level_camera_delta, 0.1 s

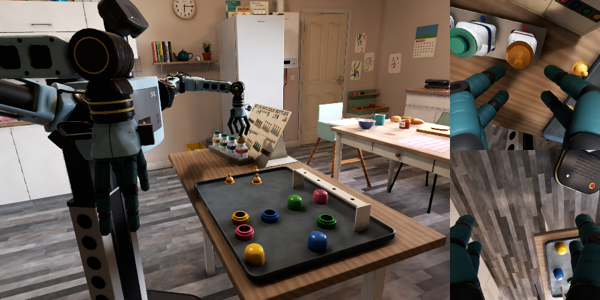R -166 199 393, 0 100 0, -16 0 99, 112, tips 19 -66 131, 19 66 131, -19 66 131, -19 -66 131. L 56 323 1352, -1 100 1, 66 1 -76, 43, tips 18 29 131, 19 -30 131, -19 -29 131, -19 29 131. Base. Camera 492, -1 29 96, 100 5 0

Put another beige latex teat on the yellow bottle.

R500500500500500500500t500500500i500500500m500500500r500500500 L515492466500548500500t500500500i500500500m500500500r500500500 B500500500
